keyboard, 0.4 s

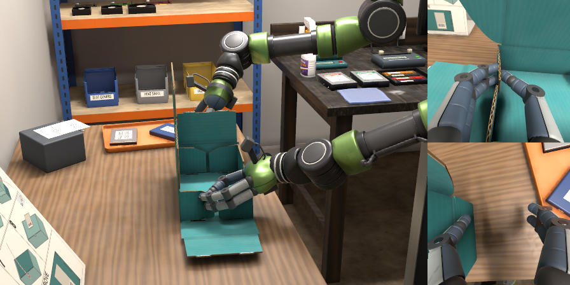R -57 533 1332, -51 85 -12, -8 10 99, 99, tips 0 -58 146, 12 57 147, -12 58 147. L -19 547 1040, -91 39 -12, -12 4 99, 0, tips 0 8 144, 12 -7 147, -12 -6 147. Base. Camera 596, -1 38 92, 100 2 0

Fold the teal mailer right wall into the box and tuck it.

R> r21 s11 k2 j1 x10 thumb 0 6 0 index 0 -4 0 middle 0 -5 0
